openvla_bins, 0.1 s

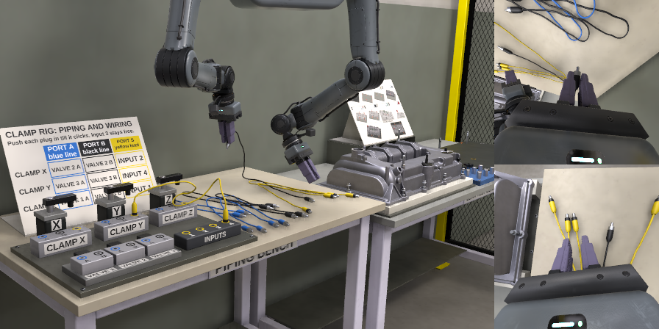R 221 45 1952, 49 86 -12, -52 18 -83, 21. L -62 -84 1891, 9 90 43, -88 -13 45, 12. Base. Camera 537, 2 -97 -22

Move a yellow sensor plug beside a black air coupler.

132 132 125 125 129 124 57 128 128 128 128 128 128 1 128 128 128
